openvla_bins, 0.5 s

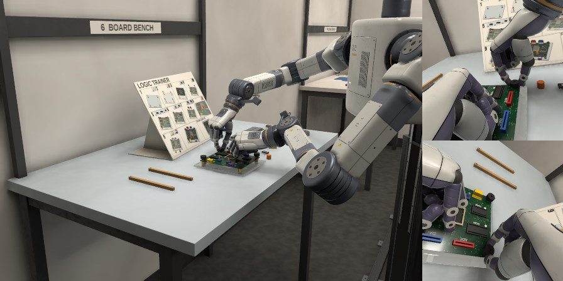R 36 24 1395, 1 96 26, -79 17 -59, 4, tips 11 34 123, 16 60 125, 7 45 63, -10 43 56, -22 41 51. L 89 47 1335, -32 64 70, 92 38 8, 0, tips 21 -44 81, 17 -51 125, 6 -44 74, -10 -40 66, -22 -39 59. Base. Camera 433, 0 -96 -27

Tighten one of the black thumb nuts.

128 129 128 128 161 138 0 129 128 128 128 128 128 128 128 128 128 128 128 128 128 128 128 128 128 128 128 128 0 128 128 128 128 128 128 128 128 128 128 128 128 128 128 128 128 128 128
